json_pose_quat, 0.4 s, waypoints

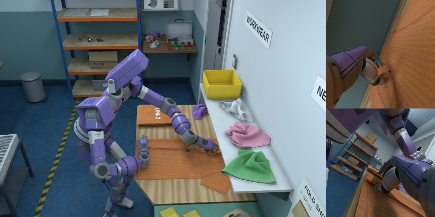R 225 62 817, -32 69 -64, -27 58 77, 35, tips 15 22 124, 21 72 125, 4 72 125, -13 72 122. L 688 174 819, 20 52 -83, -97 1 -23, 41, tips 15 -19 124, 21 -75 125, 4 -74 125, -13 -74 122. Base. Camera 932 -1293 2141, -31 77 -56, 92 38 1
{"right": {"position": [0.225, 0.062, 0.817], "rotation": [0.092, 0.197, -0.885, -0.412], "gripper": 0.035, "thumb": [0.015, 0.022, 0.124], "index": [0.021, 0.072, 0.125], "middle": [0.004, 0.072, 0.125], "ring": [-0.013, 0.072, 0.122]}, "left": {"position": [0.688, 0.174, 0.819], "rotation": [0.267, -0.696, 0.658, 0.110], "gripper": 0.041, "thumb": [0.015, -0.019, 0.124], "index": [0.021, -0.075, 0.125], "middle": [0.004, -0.074, 0.125], "ring": [-0.013, -0.074, 0.122]}, "base": [0.000, 0.000, 0.000]}

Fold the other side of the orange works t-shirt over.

{"right": {"position": [0.235, 0.042, 0.825], "rotation": [0.080, 0.194, -0.904, -0.372], "middle": [0.004, 0.072, 0.126]}, "left": {"position": [0.694, 0.156, 0.835], "rotation": [0.227, -0.711, 0.660, 0.086], "gripper": 0.040, "ring": [-0.013, -0.075, 0.122]}}
